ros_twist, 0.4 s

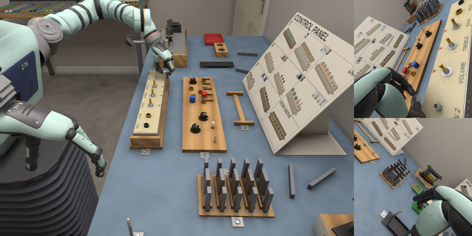R 397 -330 196, -1 0 -100, 100 0 -1, 81, tips 13 -10 103, 18 89 104, 3 90 105. L 504 251 55, 2 1 -100, -83 56 -2, 7, tips 14 -24 91, 15 -51 92, 6 -37 54. Base. Camera 563 -573 457, -2 81 -59, 100 1 -1

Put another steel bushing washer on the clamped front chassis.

right_twist: {linear: {x: 0.000, y: 0.000, z: 0.000}, angular: {x: 0.00, y: 0.00, z: 0.00}}
right_gripper: {position: 0.081}
right_thumb: {thumb_x: 0.000, thumb_y: 0.000, thumb_z: 0.000}
right_index: {index_x: 0.000, index_y: 0.000, index_z: 0.000}
right_middle: {middle_x: 0.000, middle_y: 0.000, middle_z: 0.000}
left_twist: {linear: {x: -0.073, y: -0.010, z: -0.011}, angular: {x: 0.00, y: 0.02, z: -0.30}}
left_gripper: {position: 0.000}
left_thumb: {thumb_x: 0.000, thumb_y: 0.000, thumb_z: 0.000}
left_index: {index_x: 0.000, index_y: 0.000, index_z: 0.000}
left_middle: {middle_x: 0.000, middle_y: 0.000, middle_z: 0.000}
cmd_vel: {linear: {x: 0.000, y: 0.000}, angular: {z: 0.000}}
